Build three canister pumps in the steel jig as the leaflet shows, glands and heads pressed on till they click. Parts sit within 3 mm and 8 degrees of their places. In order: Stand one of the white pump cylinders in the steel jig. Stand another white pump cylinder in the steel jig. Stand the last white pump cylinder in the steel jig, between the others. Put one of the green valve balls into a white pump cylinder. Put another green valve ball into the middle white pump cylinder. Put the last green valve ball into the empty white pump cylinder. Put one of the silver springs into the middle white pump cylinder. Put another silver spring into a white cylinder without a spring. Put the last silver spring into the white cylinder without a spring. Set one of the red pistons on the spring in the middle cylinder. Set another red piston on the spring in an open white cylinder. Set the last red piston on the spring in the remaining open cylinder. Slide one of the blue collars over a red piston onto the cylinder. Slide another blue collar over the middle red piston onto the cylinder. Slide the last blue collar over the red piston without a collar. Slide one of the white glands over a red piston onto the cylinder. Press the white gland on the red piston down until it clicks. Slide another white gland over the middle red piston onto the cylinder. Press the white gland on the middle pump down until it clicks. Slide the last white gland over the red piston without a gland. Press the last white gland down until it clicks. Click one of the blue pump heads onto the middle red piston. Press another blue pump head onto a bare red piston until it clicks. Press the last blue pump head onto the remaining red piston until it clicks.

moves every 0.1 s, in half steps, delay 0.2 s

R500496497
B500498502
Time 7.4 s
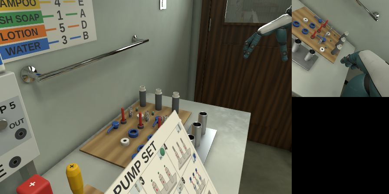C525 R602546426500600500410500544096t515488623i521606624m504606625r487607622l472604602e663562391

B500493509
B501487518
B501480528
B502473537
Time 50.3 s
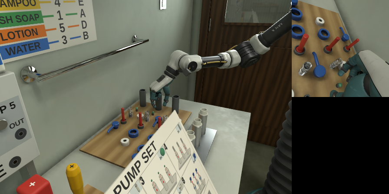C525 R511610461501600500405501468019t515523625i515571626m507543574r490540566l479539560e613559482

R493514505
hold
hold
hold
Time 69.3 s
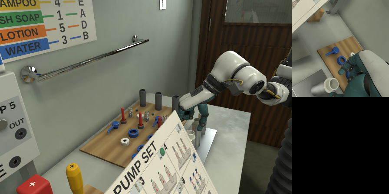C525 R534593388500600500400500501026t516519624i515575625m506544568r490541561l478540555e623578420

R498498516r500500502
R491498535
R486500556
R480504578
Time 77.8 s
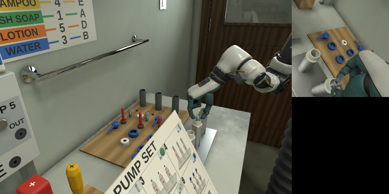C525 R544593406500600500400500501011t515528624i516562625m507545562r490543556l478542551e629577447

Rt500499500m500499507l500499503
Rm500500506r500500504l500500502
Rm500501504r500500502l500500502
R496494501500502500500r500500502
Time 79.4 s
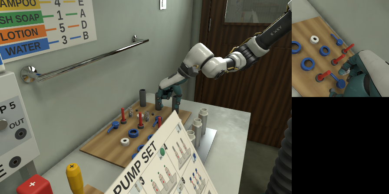C525 R519595431501600499403501522025t515519624i516575625m507544574r490540566l479540559e607558474

R433534568502516500500
R444540556500514502500
R458542543500512502500
R475536525501510502500
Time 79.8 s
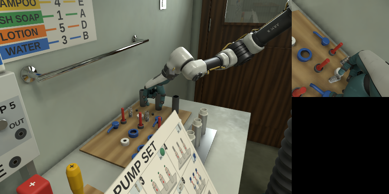C525 R505600445501600500405501532025t515519624i516575625m507544574r490540566l479540559e601555473

R489526510502506500500
R500514500502504500500
R502504499
hold
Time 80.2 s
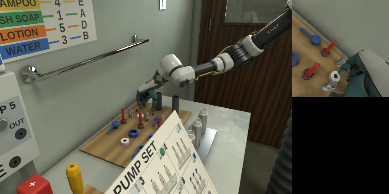C525 R498608452501600499408501539025t515519624i516575625m507544574r490540566l479540559e599557467

hold
Rt500501500i500499500
R502504500t500505500i500496500
R502512500500500502500
R502518500t500505500i500496500
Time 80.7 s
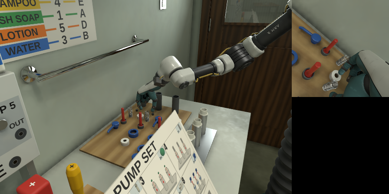C525 R498609452500600500408500540025t515519624i516574625m507544574r490540566l479540559e599558466

R502518500t499504500i499496500
R502514500t499504500i499496500
R500508498t500504500i500495500
Rt500504500i500495500
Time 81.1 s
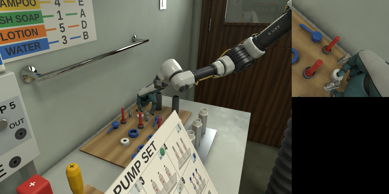C525 R498613452500600500408500540017t515525624i515570625m507544574r490540566l479540559e600559465

Rt500504500i500495500
Rt500504500i500495500
Rt500504500i501495500
Rt500501500i500498500
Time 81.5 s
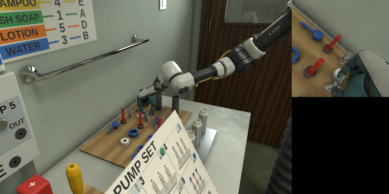C525 R498614452500600500408500540010t515530624i515564625m507544574r490540566l479540559e600559464

Rt501505498i501495498r500500499l500500499
Rt501509497i501491497m500500497r500500497l500500497
R502490500i501492497
R502476499502500500500i501492498m500500497r500500497
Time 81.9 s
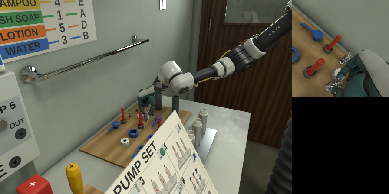C525 R498614452500600500408500540007t515531625i515562626m507544574r490540566l479540559e600559464

R502454499m500500497r500500497l501501498
R502430499m500500497l501501498
R518420492t500508498m500500497r500500497l501501498
R548420475m500500497r500500497l500500498
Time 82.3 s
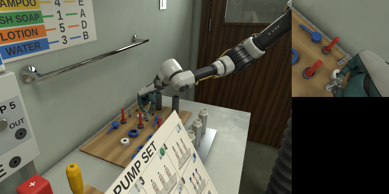C525 R498610452499600500408499540006t516532624i515561625m507544570r490540562l479540556e599558466

R578434462
R594444454m500500497r500501497l500500498
R599452451
R602456448m500500497l500501498
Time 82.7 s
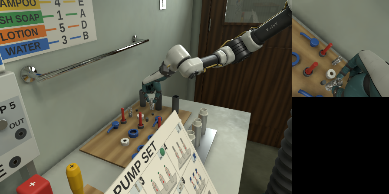C525 R506596448499600501408499540006t515532624i515561625m507544567r490540559l479540554e601551477

R602460448
R602464448m500501498r500501499
R602466448
R602468448
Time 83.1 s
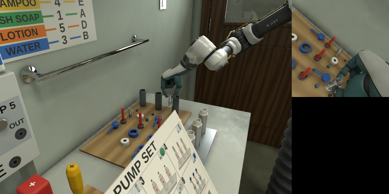C525 R525587439498600501408498540006t515532624i515561625m507544564r490541557l478541552e606544487

R593476450r499502499
R582484455
R563494464
R539502477
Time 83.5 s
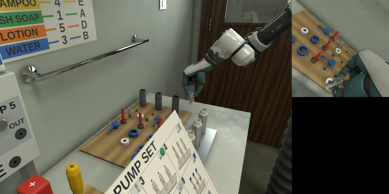C525 R545581430499600500408499540007t515532624i515561625m507545563r490542556l478541551e617557480

R520506487
R506504493500500498500
hold
hold
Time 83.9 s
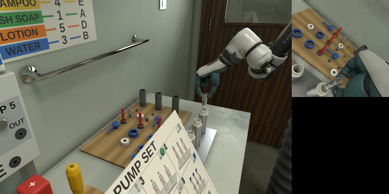C525 R554581425499600500408499540007t515532624i515561625m507545563r490543556l478542551e628570465

hold
hold
hold
hold
R501498496
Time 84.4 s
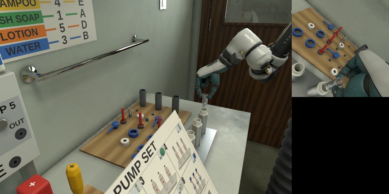C525 R554582425500600500408500540007t515532624i515561625m507545563r490543556l478542551e628571464

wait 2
R499500496
R500504494
R500508494
R500510494
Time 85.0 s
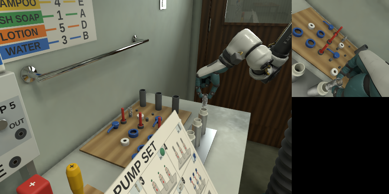C525 R554582425500600500408500540007t515532624i515561625m507545563r490543556l478542551e628571464

R501510496
R501510496
R500508498
R500508498
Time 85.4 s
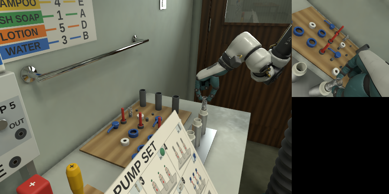C525 R554584424500600500408500540007t515532624i515561625m507545563r490543556l478542551e630572462

R502510499
R501498496
hold
R499490496
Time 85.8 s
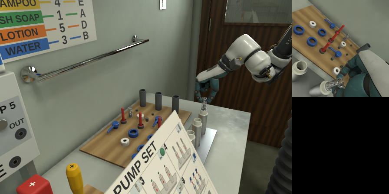C525 R554586425500600500408500540006t514532624i515561625m507545563r490543556l478542551e631572462

hold
hold
hold
R501490496
R501482496
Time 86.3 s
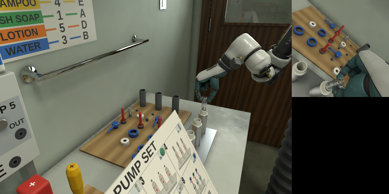C525 R554585424500600500408500540006t514532624i515561625m507545563r490543556l478542551e631572462

R501478496
R500482498
R500488498
hold
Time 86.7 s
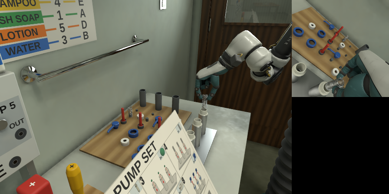C525 R554583424500600500408500540006t514532624i515561625m507545563r490543556l478542551e629572462

Rt502508498
hold
hold
R503500497
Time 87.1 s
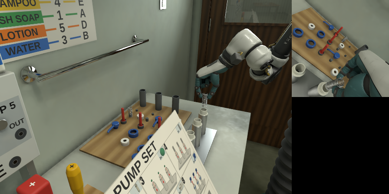C525 R554582424500600500408500540007t515532624i515561625m507545563r490543556l478542551e628572463

R502504499
R502508499
R502510499
R502510499
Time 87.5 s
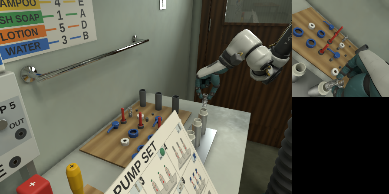C525 R554583425500600500408500540007t515532624i515561625m507545563r490543556l478542551e629572463

R500510498
R501508496
R501508496
R501510496
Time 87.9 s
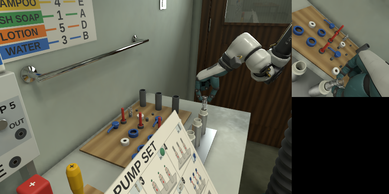C525 R554585425500600500408500540007t515532624i515561625m507545563r490543556l478542551e630572463

R501510496
R500498498
R501494496
hold
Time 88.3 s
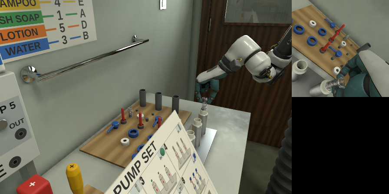C525 R554587425500600500408500540006t515532624i515561625m507545563r490543556l478542551e632572462

hold
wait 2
Ri501492497
R500494498498500500500
R500488498
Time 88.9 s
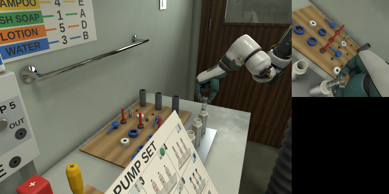C525 R554586424500600500408500540005t516533624i516560625m507545563r490543556l478542551e632572462

R500480498
R501476496
R501478496
R501484496
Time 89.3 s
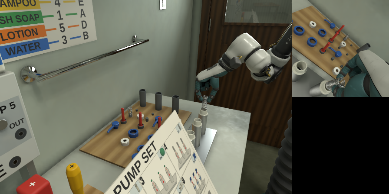C525 R554585425500600499408501540004t516533624i516559624m507545563r490543556l478542551e630571464

hold
hold
hold
R503500497
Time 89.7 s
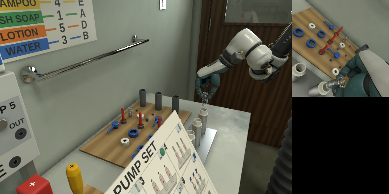C525 R554582424500600499408500540004t516533624i516559624m507545563r490543556l478542551e628571464

R505504495
R507508496502500500500
R505510495
R503510497
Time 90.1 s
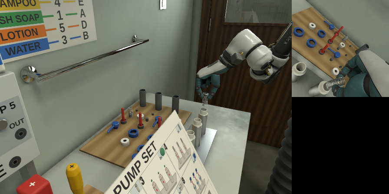C525 R554582424500600499408500540003t516534624i516558624m507545563r490543556l478542551e629571463

R501508496
R500508498
R500508498
R500510498
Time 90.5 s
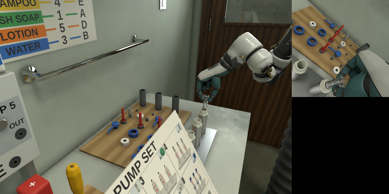C525 R555585424500600500408500540003t516534624i516559624m507545563r490543556l478542551e631573462

R500510498
R500510498
R499510498
R500498498
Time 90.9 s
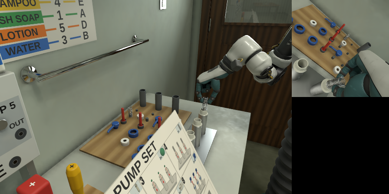C525 R555587424500600500408500540004t516533624i516559624m507545563r490543556l478542551e633573462

hold
hold
hold
R501496496
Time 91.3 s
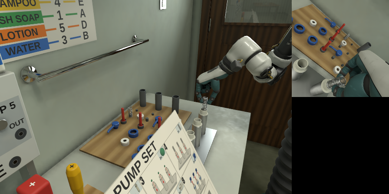C525 R555587424500600500408500540004t516533624i516559624m507545563r490543556l478542551e633573462

hold
hold
R500494498
R500490498500500502500
R500480498
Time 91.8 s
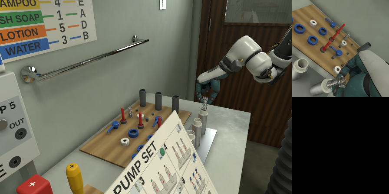C525 R555587424500600500408500540003t516534624i516559624m507545563r490543556l478542551e633573462

R501472496
R501470496
R501478496
R500488498
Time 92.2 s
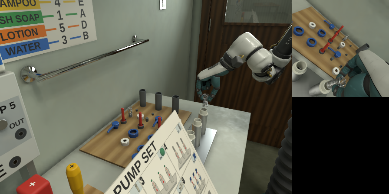C525 R555584424499600500408499540003t516534624i516558624m507545563r490543556l478542551e631572463

hold
hold
hold
R501498496499498498500
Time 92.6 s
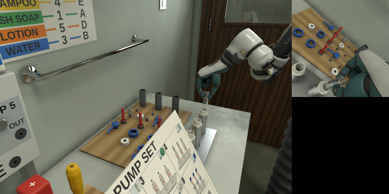C525 R555582425499600500408499540002t516534623i516558624m507545563r490543556l478542551e629572463

R497502497494498490500
R494506500491500487500
R496510501494502490500
R500510498
R501510494
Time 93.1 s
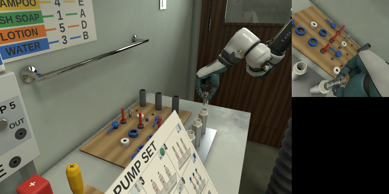C525 R554582425504600497408505539002t516535623i516558624m507545563r490543556l478542551e625567471

R501508494
R501510496
R501510496
R501510496
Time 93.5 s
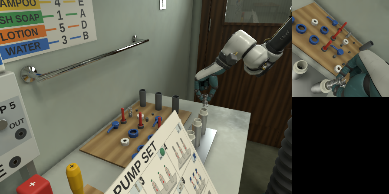C525 R554585425506600495408507539002t516535623i516558624m507545563r490543556l478542551e625567471

R501510494
R503510495
R501510496
R500510498
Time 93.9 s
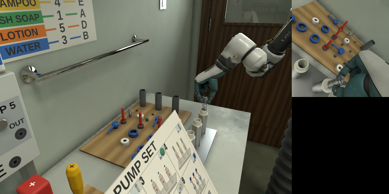C525 R554587424506600495408507539002t516535623i516558624m507545563r490543556l478542551e627568469

R500498498
hold
hold
hold
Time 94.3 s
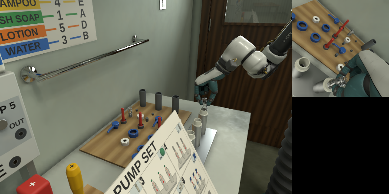C525 R554589424506600496408507539003t516534623i516558624m507545563r490543556l478542551e628569469

Rt500507498i501494499
hold
R501496496
R501494496
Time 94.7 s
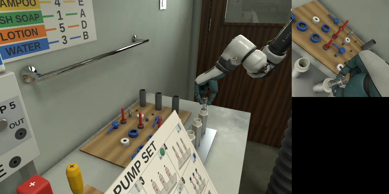C525 R554588424506600496408507539005t516533624i516560625m507545563r490543556l478542551e628568469

R501488496
R501476496
R500464498
R500464498
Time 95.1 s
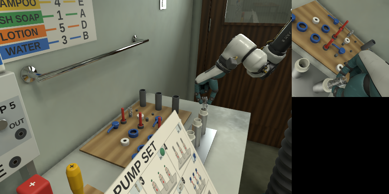C525 R554587424506600495408507539006t515532624i516561626m507545563r490543556l478542551e628568469

R500476498
R501488496
hold
hold
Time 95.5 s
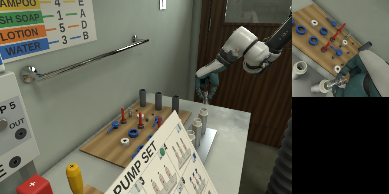C525 R554582425506600495408507539006t515532624i516561626m507545563r490543556l478542551e623566472

hold
R501498496498500500500
R501502496494500500500
R501508494492500500500
R501510494
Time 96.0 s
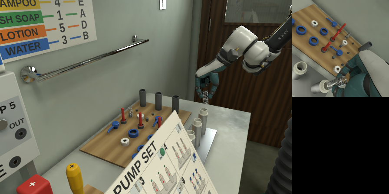C525 R554582424506600495408508539006t515532624i516561626m507545563r490543556l478542551e622565473

R501510494
R501510494
R501510496
R500510498
